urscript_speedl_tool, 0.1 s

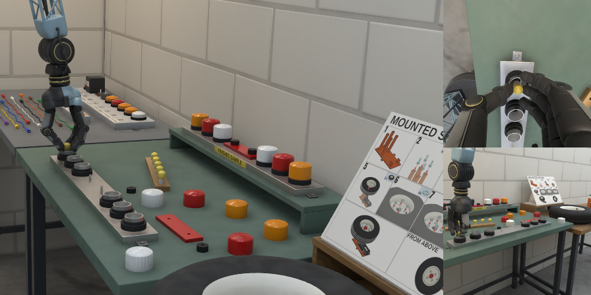R -438 527 2113, 9 99 5, 90 -10 43, 16, tips 0 -19 176, 30 14 178, 0 20 179, -30 16 178. Camera 1448, 1 24 97, 100 -5 0

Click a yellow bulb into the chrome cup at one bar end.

speedl(in_tool([0.001, -0.001, 0.003, 0.00, -0.01, 0.04]), a=5)
rq_move(232)
set_thumb([0.000, -0.019, 0.000])
set_index([0.000, 0.000, 0.000])
set_middle([0.000, 0.021, 0.010])
set_ring([0.000, 0.000, 0.000])
